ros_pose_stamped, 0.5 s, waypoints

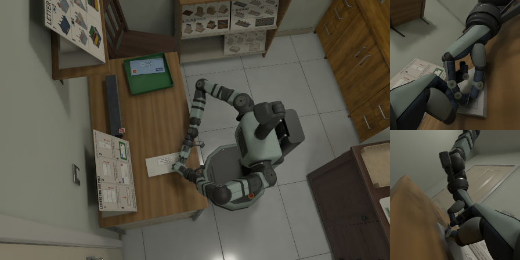R 451 13 843, 37 60 -71, 37 61 70, 1, tips 14 31 103, 13 51 105, 6 37 56, -8 35 49. L 488 17 837, 26 -25 -93, -66 67 -35, 0, tips 18 -37 67, 15 -40 104, 5 -37 62, -8 -33 56. Base. Camera 587 471 2589, -13 -35 -93, -98 19 7
right_pose: {position: {x: 0.4513, y: 0.0129, z: 0.8428}, orientation: {x: 0.251, y: 0.890, z: 0.366, w: 0.104}}
right_gripper: {position: 0.0009}
right_thumb: {thumb_x: 0.0136, thumb_y: 0.0309, thumb_z: 0.1031}
right_index: {index_x: 0.0131, index_y: 0.0513, index_z: 0.1049}
right_middle: {middle_x: 0.0058, middle_y: 0.0375, middle_z: 0.0558}
right_ring: {ring_x: -0.0081, ring_y: 0.0354, ring_z: 0.0493}
left_pose: {position: {x: 0.4880, y: 0.0173, z: 0.8373}, orientation: {x: -0.374, y: 0.910, z: -0.165, w: 0.072}}
left_gripper: {position: 0.0000}
left_thumb: {thumb_x: 0.0179, thumb_y: -0.0370, thumb_z: 0.0675}
left_index: {index_x: 0.0145, index_y: -0.0397, index_z: 0.1044}
left_middle: {middle_x: 0.0049, middle_y: -0.0365, middle_z: 0.0622}
left_ring: {ring_x: -0.0081, ring_y: -0.0333, ring_z: 0.0555}
base: {forward: 0.0000, left: 0.0000, turn_left: 0.000}

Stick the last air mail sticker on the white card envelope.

right_pose: {position: {x: 0.4521, y: 0.0123, z: 0.8441}, orientation: {x: 0.251, y: 0.891, z: 0.365, w: 0.103}}
right_gripper: {position: 0.0082}
right_thumb: {thumb_x: 0.0148, thumb_y: 0.0225, thumb_z: 0.1053}
right_index: {index_x: 0.0129, index_y: 0.0506, index_z: 0.1048}
right_middle: {middle_x: 0.0057, middle_y: 0.0374, middle_z: 0.0553}
right_ring: {ring_x: -0.0081, ring_y: 0.0354, ring_z: 0.0488}
left_pose: {position: {x: 0.4880, y: 0.0192, z: 0.8295}, orientation: {x: -0.374, y: 0.911, z: -0.159, w: 0.071}}
left_thumb: {thumb_x: 0.0179, thumb_y: -0.0376, thumb_z: 0.0671}
left_index: {index_x: 0.0137, index_y: -0.0439, index_z: 0.1057}
left_middle: {middle_x: 0.0048, middle_y: -0.0360, middle_z: 0.0629}
left_ring: {ring_x: -0.0081, ring_y: -0.0333, ring_z: 0.0554}
base: {forward: -0.0001, left: 0.0000, turn_left: 0.000}
